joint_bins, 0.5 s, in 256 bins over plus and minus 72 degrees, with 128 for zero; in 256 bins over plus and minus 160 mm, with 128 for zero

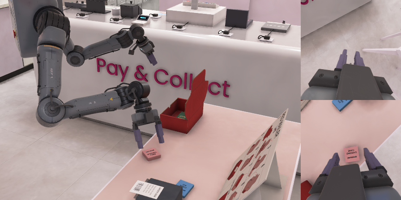R joints -23 37 12 117 52 -101 39, 301 -585 59, 2 -50 -87, -100 -5 0, 79. L joints 27 0 -25 92 16 -91 8, 625 103 122, 47 -1 -88, -1 -100 0, 26. Torso joints 463. Base. Camera -187 -1657 795, 37 82 -43, 91 -41 1

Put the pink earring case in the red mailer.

131 119 126 120 128 139 125 207 128 128 128 128 128 128 128 71 128 128 128 128
